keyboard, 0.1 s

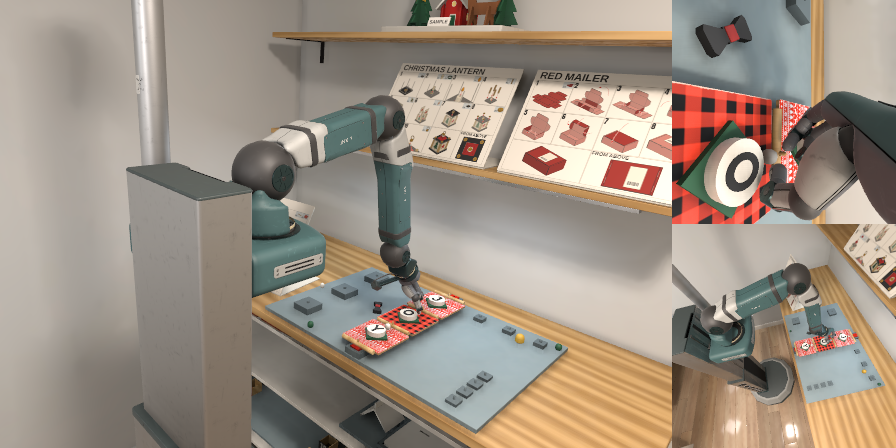R 278 649 1284, 49 86 -14, 12 9 99, 10, tips 17 29 106, 18 64 108, 6 43 74. Base. Camera 1582, 2 30 95, 100 -5 0

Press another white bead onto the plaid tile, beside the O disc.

> d1 f2 x1
